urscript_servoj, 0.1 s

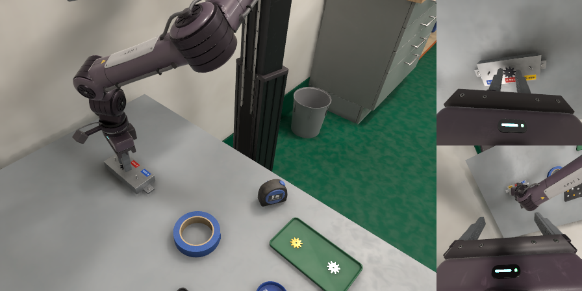R joints 153 -11 -137 84 -28 66 -164, 479 60 501, 0 0 -100, 0 100 0, 110. L joints 68 26 -103 78 -63 -15 -39, 468 127 52, 0 0 -100, 1 -100 0, 28. Torso joints 873. Camera 608 806 715, -40 -61 -68, -83 55 0
servoj([2.6639, -0.1850, -2.3986, 1.4717, -0.4921, 1.1494, -2.8552]) # right
rq_move(0) # right
servoj([1.1844, 0.4614, -1.8008, 1.3583, -1.1012, -0.2577, -0.6793]) # left
rq_move(191) # left
set_torso([0.873])

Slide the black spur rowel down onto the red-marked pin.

servoj([1.1775, 0.4574, -1.8047, 1.3462, -1.0907, -0.2577, -0.6878]) # left
rq_move(255) # left
